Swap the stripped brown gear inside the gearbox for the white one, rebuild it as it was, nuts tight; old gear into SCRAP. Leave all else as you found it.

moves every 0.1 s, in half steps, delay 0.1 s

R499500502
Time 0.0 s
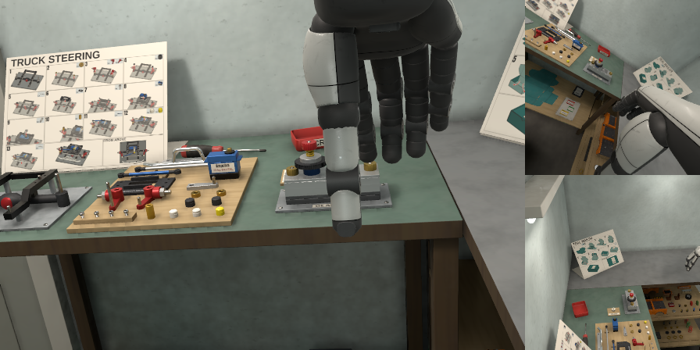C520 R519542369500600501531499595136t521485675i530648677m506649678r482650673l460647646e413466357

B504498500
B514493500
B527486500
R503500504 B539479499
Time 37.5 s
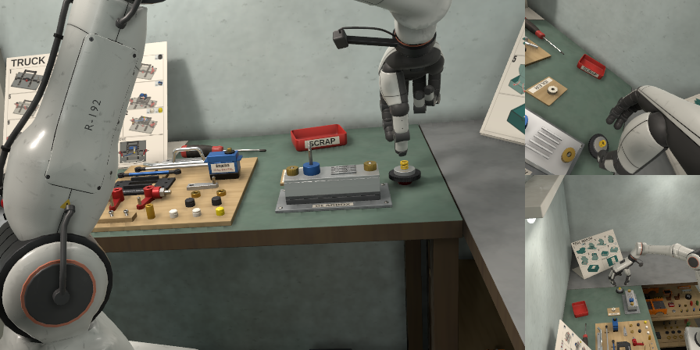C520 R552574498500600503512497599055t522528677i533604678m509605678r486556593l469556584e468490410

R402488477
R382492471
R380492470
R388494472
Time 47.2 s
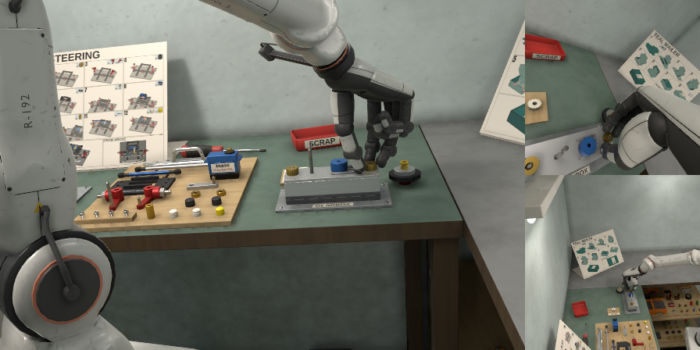C520 R538579485502600502579497561018t521543677i534582678m508583678r486557594l470556585e440481395

Rt501506499i499495500m500499499r500500499l500500499
Rt501514496i499491498m500495497r500500496l500500497
Rt502521494i498489497m499491496r500500496l501500496
Rt502518495i498488496m499491496r500500496l501501496
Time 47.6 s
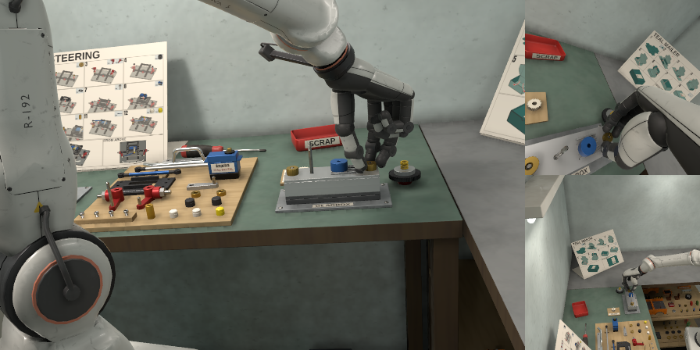C520 R538579485502600502579497561012t521548675i534581678m509582677r486557592l470556583e440481395

R498502499500492500500t502517495r500500496l501501496
R499502497499478502500t502517495i497487496m500491497r500500496l501501497
R499504497499468502500r500501496l501501497
R499504497500464500500r500501496l500501497
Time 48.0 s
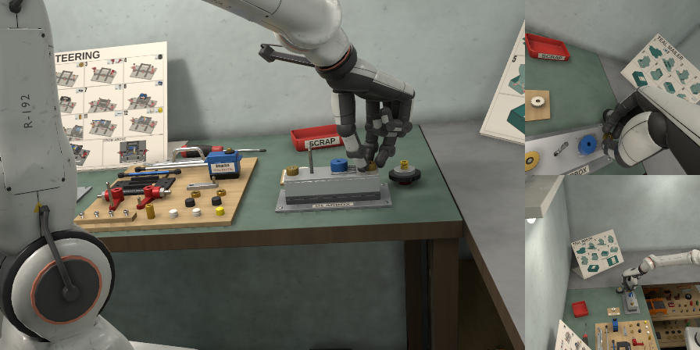C520 R538579485502600502574498567008t521550675i534580678m508580677r486557587l470557578e441481395

R499504497500460500500
R499506497499460502500r499501496l500501497
R499506497501458503500
R499504497501456503500
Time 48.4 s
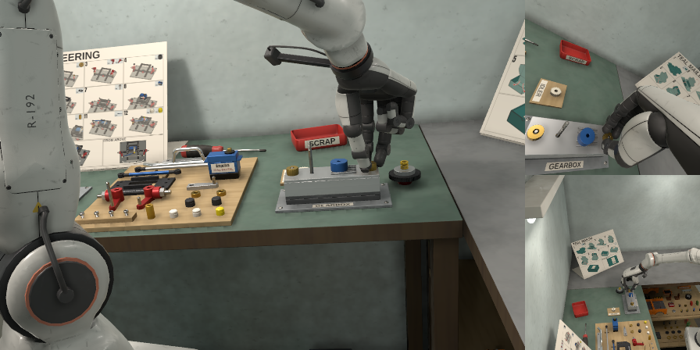C520 R538579485502600501552498585008t522550675i534580679m508580677r486558582l470558574e444482397

R499504497501450503500r500502499l500501499
R499506497501442503500
R499506497501440503500
R499506497501446503500r499502499
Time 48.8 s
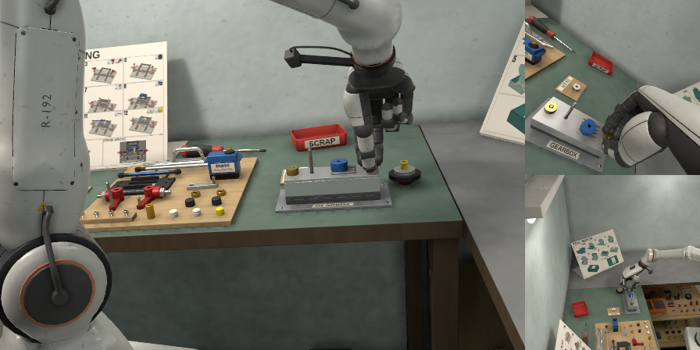C520 R538579485501600502517498599008t521550675i534580679m508580677r486560580l469559573e452483400

R499506497501458503500
R499506497499478502500
hold
hold
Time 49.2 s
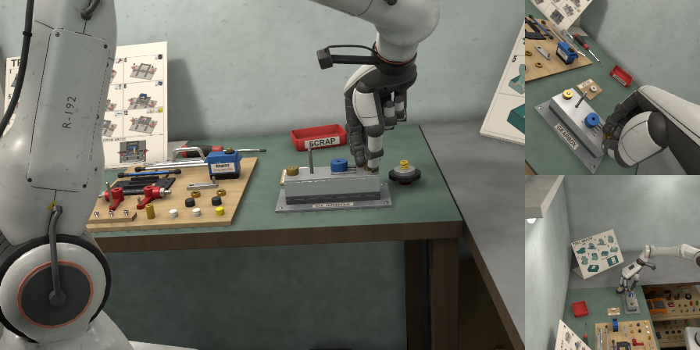C520 R538579485500600503487497599008t521550675i534579679m508580677r485561579l469560572e461486404

R499504497t501515495i498489496m500493497
Rt501506498i499496498m500497498
Rt500499500i500501500m500501500
R497502496t500499500
Rt500499500i500501500m500502500
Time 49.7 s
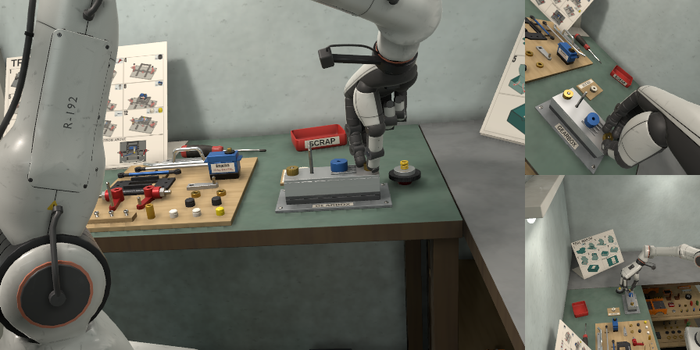C520 R538579485499600502487498599010t521549675i534580678m509581677r485561579l469560572e461486404

Rt500498500i499502500m500502500
R498500499t500495500i499505500m500505500r500500501l500500501
R498498499500502500500t500489501i500516500m500513501r500499502l500500504
R499494502500516500500t500485501i500520499m500520500r500497508l501497507
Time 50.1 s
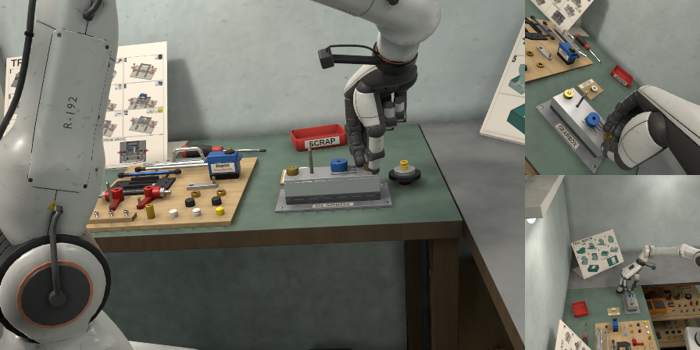C520 R538579485499600502487498599019t521544676i533585678m508586677r485561580l468560573e461486404

R498492504501530498500i500521498m500512500r500498505l502495506
R498490504501532498500t500496500i500506499r501496506l501498506
R498488504501530498500i500498500m500499500r500498505l501499504
R499492502501518498500i500495501
